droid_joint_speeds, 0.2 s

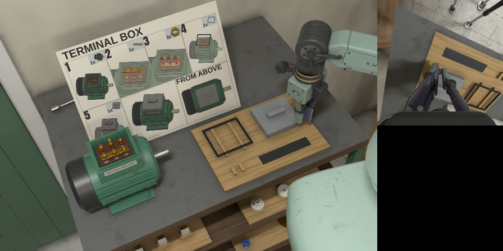R joints 68 110 -70 124 -62 95 25, 584 -1 934, 0 0 -100, -59 81 0, 7. Torso joints 582. Base. Camera -112 332 1855, 62 -4 -78, -17 -98 -8

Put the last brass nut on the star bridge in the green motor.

[-0.26, 0.01, 0.16, -0.10, 0.13, 0.15, -0.47, 0.95, 0.000, 0.000, 0.000, 0.00]
